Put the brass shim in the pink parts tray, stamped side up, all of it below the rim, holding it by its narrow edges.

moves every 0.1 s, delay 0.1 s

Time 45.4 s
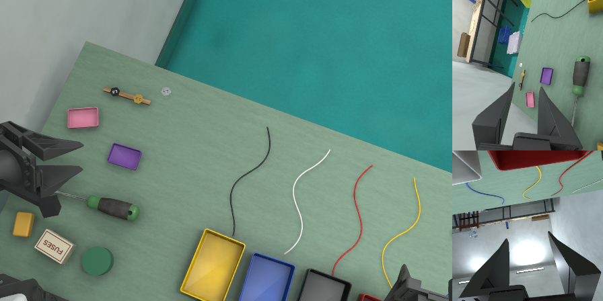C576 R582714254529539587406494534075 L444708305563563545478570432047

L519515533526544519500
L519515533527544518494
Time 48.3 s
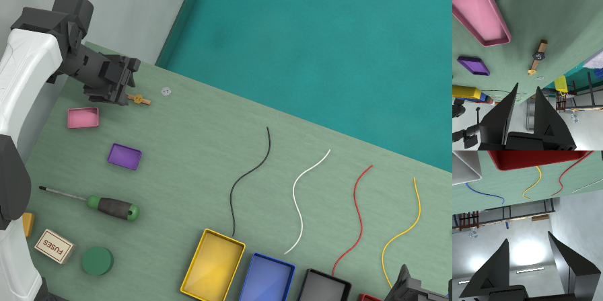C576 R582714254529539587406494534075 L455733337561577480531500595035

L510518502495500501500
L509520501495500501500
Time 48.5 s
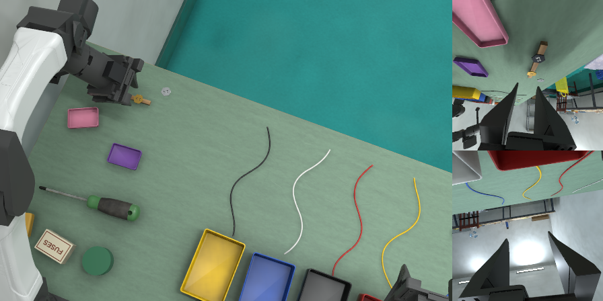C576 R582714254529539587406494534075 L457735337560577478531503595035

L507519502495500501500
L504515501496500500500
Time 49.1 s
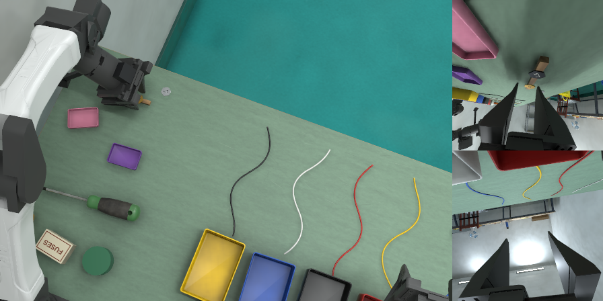C576 R582714254529539587406494534075 L458742338559576474531509595035

hold
L502501499500500500497
hold
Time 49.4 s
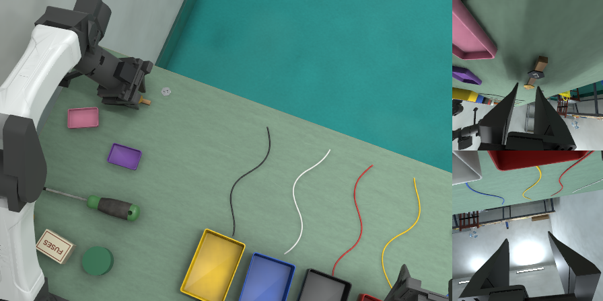C576 R582714254529539587406494534075 L459742338559576474531509595035

L501502499499500500497
hold
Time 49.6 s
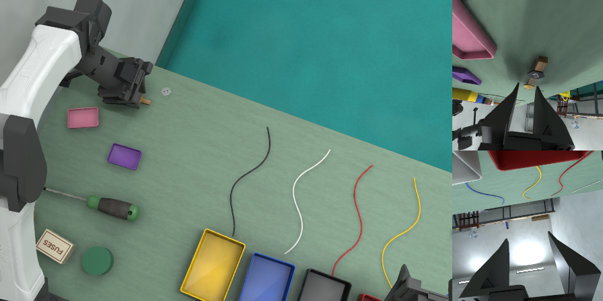C576 R582714254529539587406494534075 L459742338559576474531508595032

L502501499499500500497
hold
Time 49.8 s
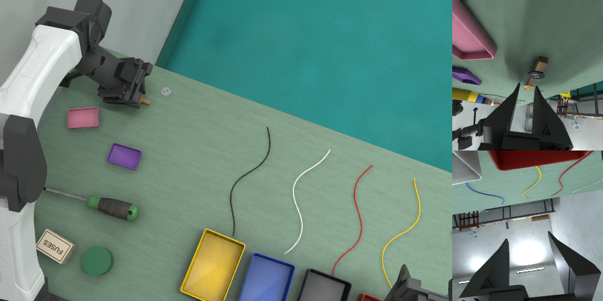C576 R582714254529539587406494534075 L458742338559576474531509595029

L501501500500500500497
hold
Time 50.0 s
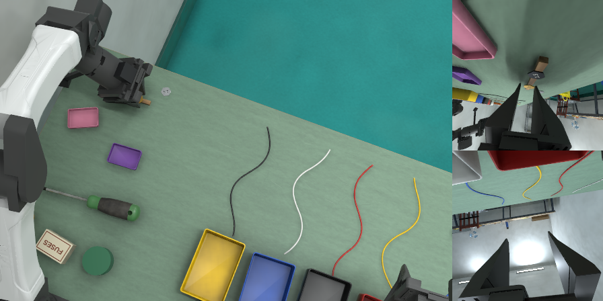C576 R582714254529539587406494534075 L459742338559576474531509595023

L501501500499500500497
hold
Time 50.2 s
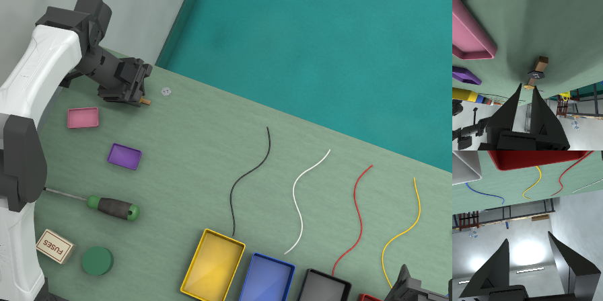C576 R582714254529539587406494534075 L459742338559576474531509595020

L501501499500500500497
hold
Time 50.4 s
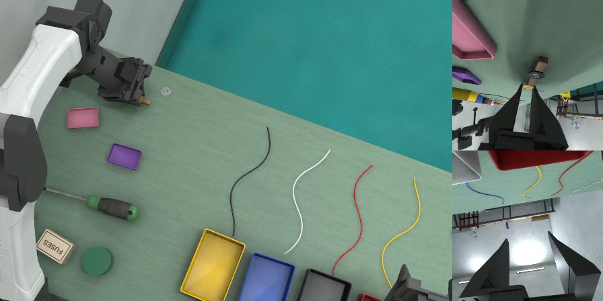C576 R582714254529539587406494534075 L459742338559576473531509595020

L502501499500500499497
hold
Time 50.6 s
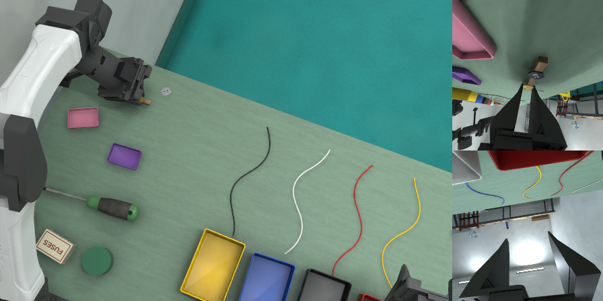C576 R582714254529539587406494534075 L459742338559576474531508595018

hold
L501500498
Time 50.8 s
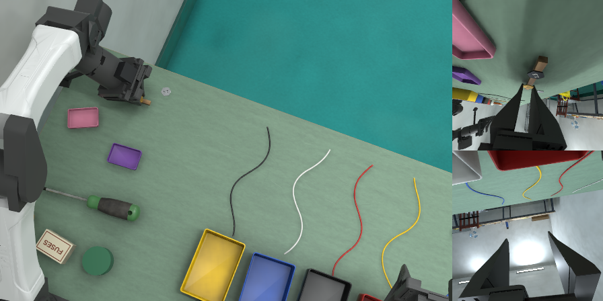C576 R582714254529539587406494534075 L459742338560576474530508595017

L500499499
L502496499
L502492499
L499487500500494500500
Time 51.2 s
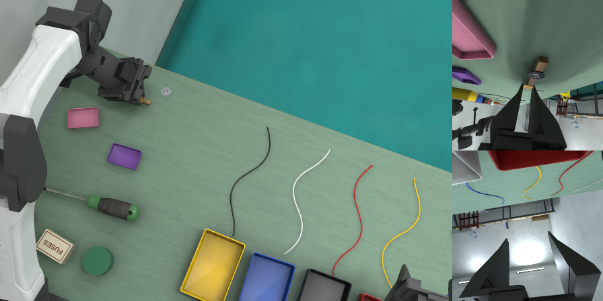C576 R582714254529539587406494534075 L459742338560576474531509595017

L498482500500486501500
L495479499500475501500
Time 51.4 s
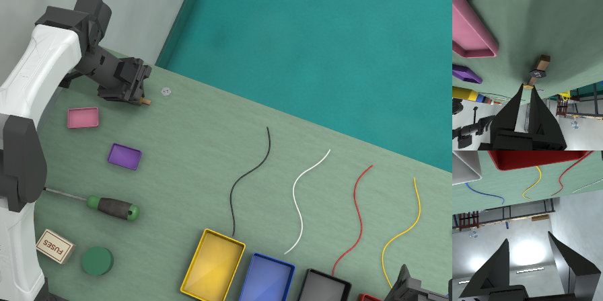C576 R582714254529539587406494534075 L458741338560576474529509595017

L490477498499465501500
L484479496499458501500
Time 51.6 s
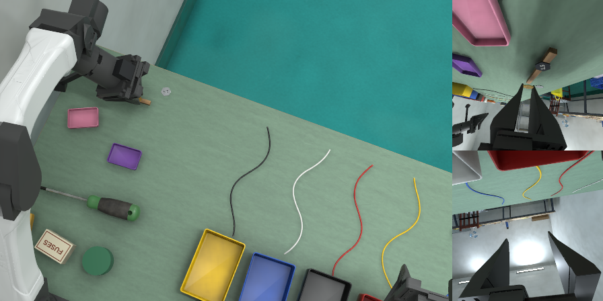C576 R582714254529539587406494534075 L458737338562577482517509598017

L478481493498455501500
L473484490498455502500
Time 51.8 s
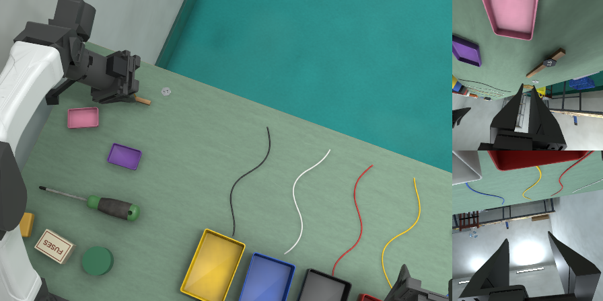C576 R582714254529539587406494534075 L456734337564577497494510599017

L469487488498455502500
L467491486499455502500
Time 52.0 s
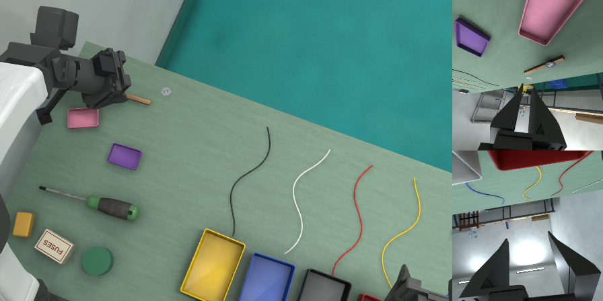C576 R582714254529539587406494534075 L452731336562578513468510594017

L465494486499455502500
L467498487499456502500
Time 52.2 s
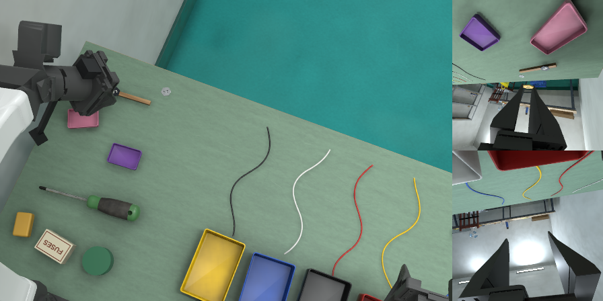C576 R582714254529539587406494534075 L446729334555579528444510582017

L470501488499457502500
L475505490499460501500
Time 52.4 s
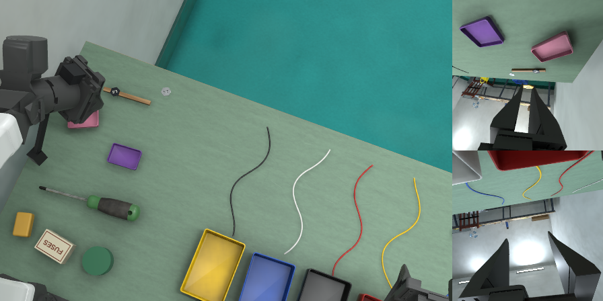C576 R582714254529539587406494534075 L439729332542580543420509560017

L479509492499464501500
L484510495499470501500
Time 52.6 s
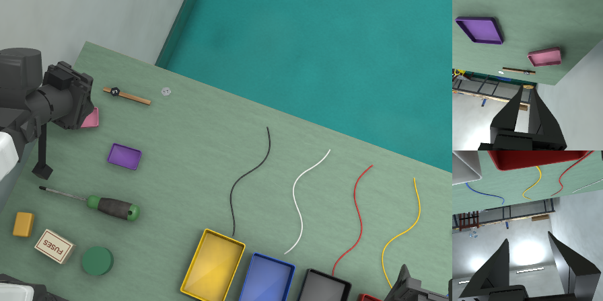C576 R582714254529539587406494534075 L436730330533580550411509545017

L489510497500476501500
L495508499500484501500
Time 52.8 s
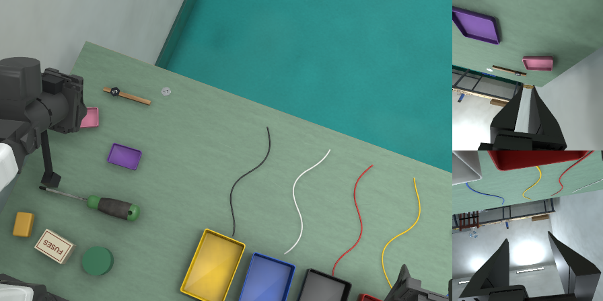C576 R582714254529539587406494534075 L433732329523581554404509527017

L498506499
L499503500
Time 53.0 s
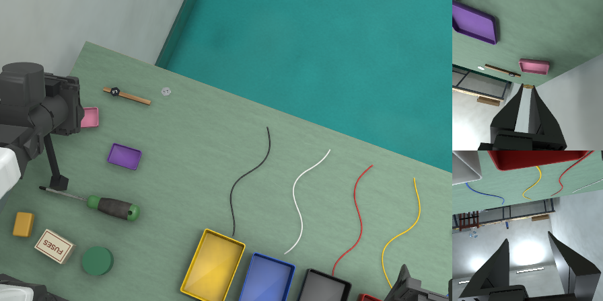C576 R582714254529539587406494534075 L432733329515581557401508514017

hold
hold
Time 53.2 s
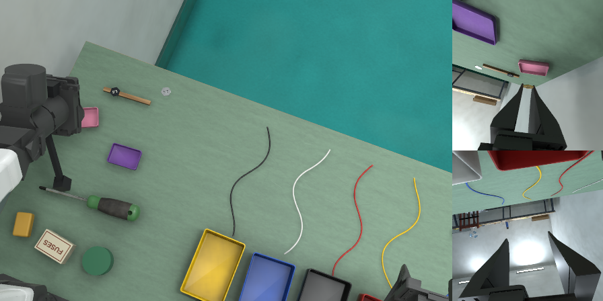C576 R582714254529539587406494534075 L431734329514581557401508513017

L500506501499500501500
L498511502498500502500
L498519504497500503500
